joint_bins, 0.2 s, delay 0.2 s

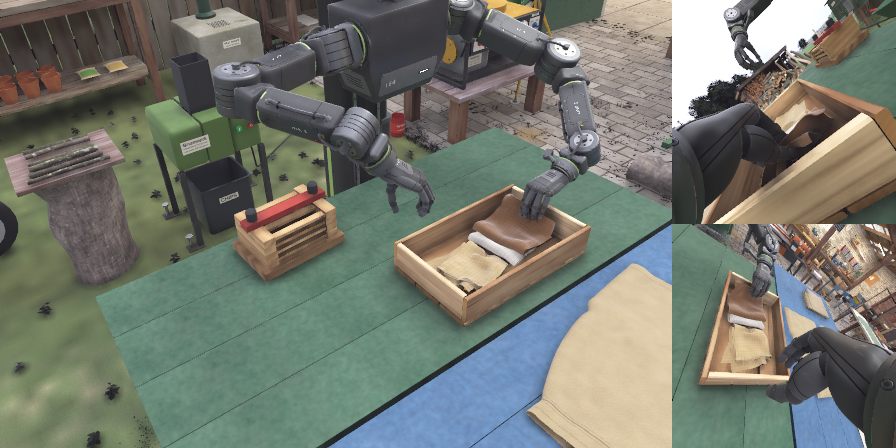R joints 111 77 -113 99 117 -57 -42, 492 -340 230, 0 0 -100, 57 82 0, 34, tips 12 16 105, 18 62 105, 4 63 105, -10 63 102, -23 65 92. L joints 69 29 -95 69 -32 46 88, 530 10 68, -2 -42 -91, 5 90 -42, 0, tips 13 -32 106, 19 -44 106, 5 -42 107, -11 -39 103, -24 -39 92. Torso joints 742. Base. Camera 1135 -944 858, -66 45 -60, 60 80 -6

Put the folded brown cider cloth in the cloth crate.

128 128 128 128 128 128 128 107 128 128 128 128 128 128 128 128 128 128 128 128 128 128 128 128 128 128 128 128 128 128 17 127 141 131 128 119 129 128 121 129 128 124 128 129 124 128 128 128 128 128
